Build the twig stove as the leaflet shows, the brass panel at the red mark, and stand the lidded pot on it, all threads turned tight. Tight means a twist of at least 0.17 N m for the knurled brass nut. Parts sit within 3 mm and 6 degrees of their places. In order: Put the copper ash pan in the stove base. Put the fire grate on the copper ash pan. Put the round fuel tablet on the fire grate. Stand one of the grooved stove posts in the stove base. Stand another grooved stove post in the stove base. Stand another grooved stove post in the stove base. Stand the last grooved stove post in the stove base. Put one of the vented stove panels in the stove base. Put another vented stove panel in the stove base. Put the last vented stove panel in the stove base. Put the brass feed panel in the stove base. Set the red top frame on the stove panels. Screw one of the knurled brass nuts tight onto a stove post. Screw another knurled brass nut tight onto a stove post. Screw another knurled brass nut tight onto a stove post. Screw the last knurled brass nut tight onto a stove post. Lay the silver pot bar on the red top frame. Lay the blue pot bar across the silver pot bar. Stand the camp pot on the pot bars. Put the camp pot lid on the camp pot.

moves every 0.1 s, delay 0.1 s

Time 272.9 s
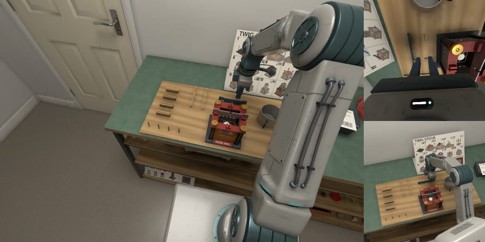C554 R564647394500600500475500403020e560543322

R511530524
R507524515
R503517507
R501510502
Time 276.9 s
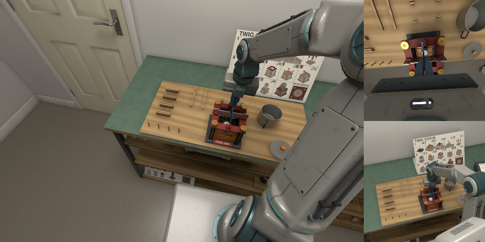C554 R549632365501600501597500476002e558524293

hold
hold
hold
R501503500e505502502
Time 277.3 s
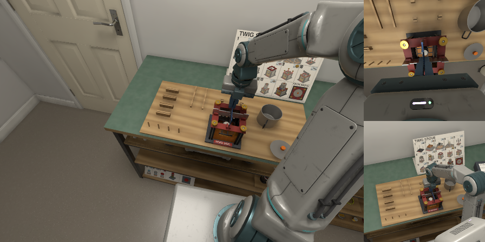C554 R549633365501600501597499476002e558524293

R501506500
R501508500
R500509500
R499512500
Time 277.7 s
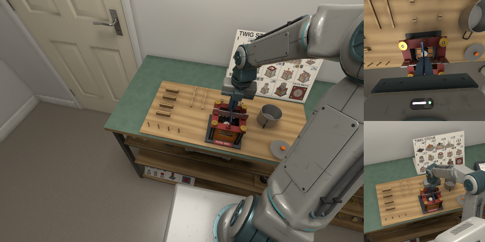C554 R549636365501600501597499476002e560525295

R500515500
R500513500
R500509500
R500505500
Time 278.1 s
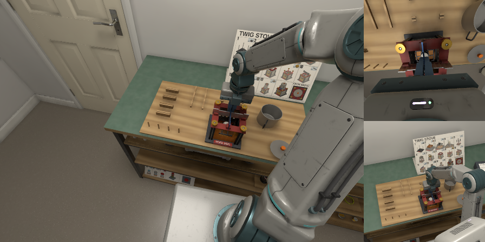C554 R549641365501600501597499476002e561527298

hold
hold
R500501500500500500512
hold
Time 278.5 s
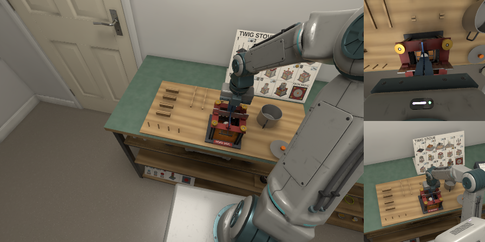C554 R549641365501600501597499476014e561527298

hold
hold
R500495500
R500486500
R501479500500500500540
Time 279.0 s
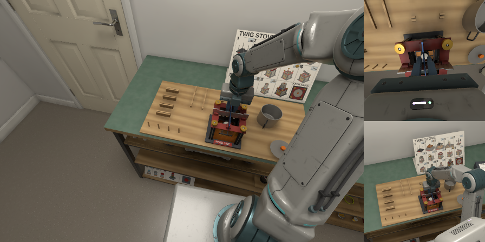C554 R549640365501600501597499476014e561526297

R502475500500500500540
R509479502500500500540
R520488504500500500540
R534497507500500500540
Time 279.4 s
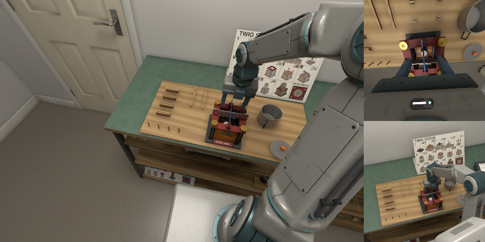C554 R551631365501600501597499476084e560524292

R544501509500500501516
R550503511
R552506511
R551510511500500499500e527513510
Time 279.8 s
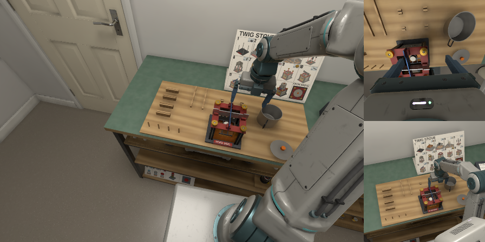C554 R570632369500600501597500476110e568527295

R549515510
R546520509
R542526509
R536528508
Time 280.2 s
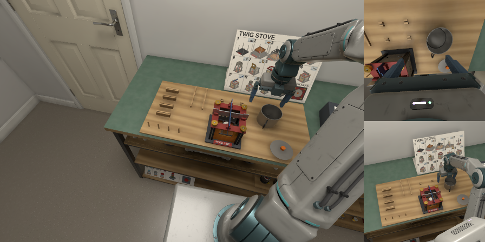C554 R590639373500600501597500476110e580535300

R528528506
R518523504
R508517501
R502510501
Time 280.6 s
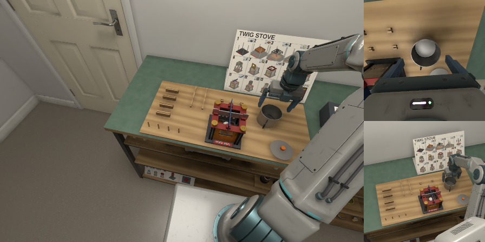C554 R601649375500600501597500476110e586541305

hold
R500501500500501500500
hold
hold
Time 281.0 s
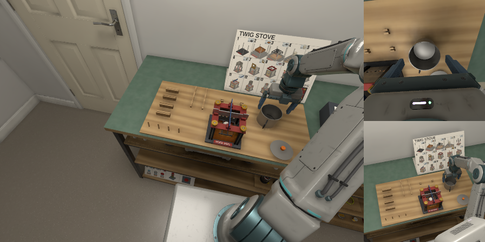C554 R601651375500600501597500475110e586541305

R500506500
R500513500
R500519500
R500520500
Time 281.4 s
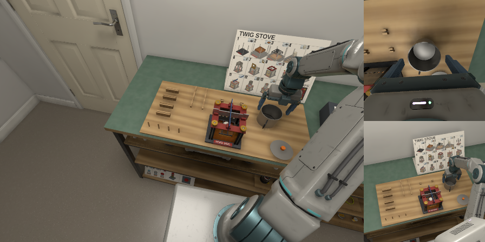C554 R601655375500600501597500475110e587543307

R500516500
R500511500
R500506500
R500504500500500500493
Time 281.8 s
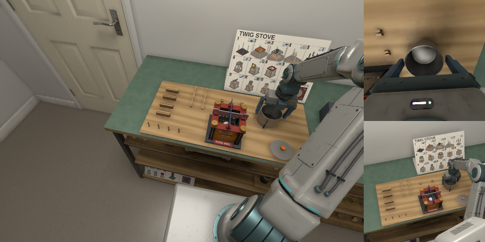C554 R601661375500600501597500475110e588546310

hold
hold
hold
hold
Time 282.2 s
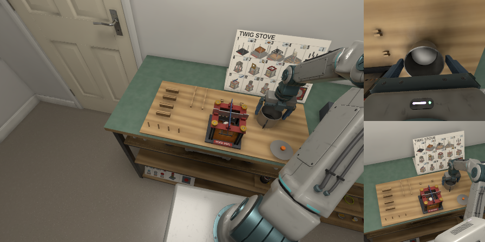C554 R601662375500600501597500475103e588546310

R500500500500500500493
hold
R500500500500500500493
hold
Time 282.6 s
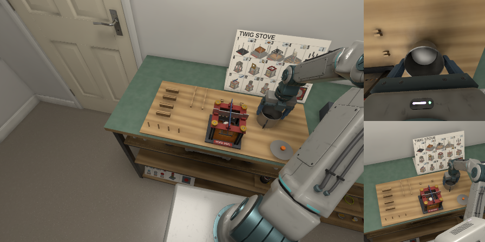C554 R601662375500600501597500475090e588546310

R500500499500500500493
hold
hold
R500498500500500500504
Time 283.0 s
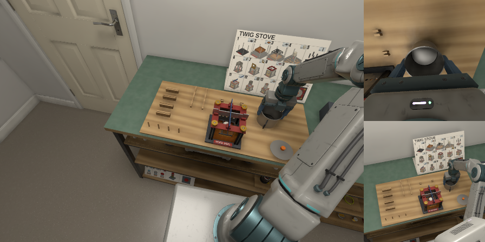C554 R601662375500600501597500475090e588546310

R499490500500499500500
R497479500500498500500
R489467497500493500500e493483484
R481459494500488500500e488478479
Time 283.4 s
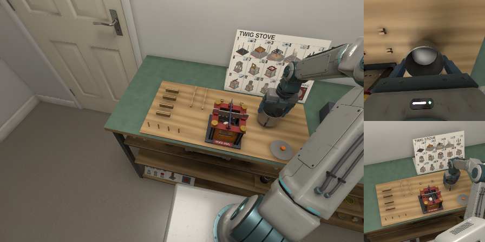C554 R599654374500600501598500479090e586542306

R476454493500485500500e483476476
R473452493500484500500e481476476
R473451492500484500500
R473452492500483500500
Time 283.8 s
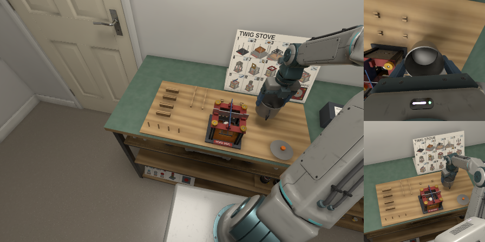C554 R588634371501600501600499502090e578532296

R469459491499481500500
R464467490499478500500
R457480488500474500500
R452491486500470501500
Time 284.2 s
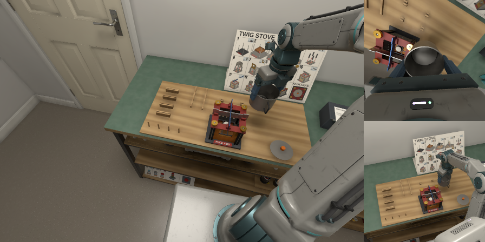C554 R573620367501600501594499533090e569525288

R450497486500468501500
R451498486500470500500
R458499488500475500500
R468502491499480500500
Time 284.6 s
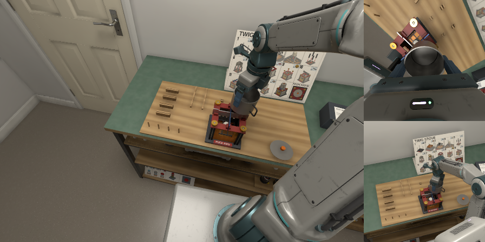C554 R553620362501600501572499570090e562521284

R482507495499488500500
R491510497500494501500e505503504
R497507499
hold
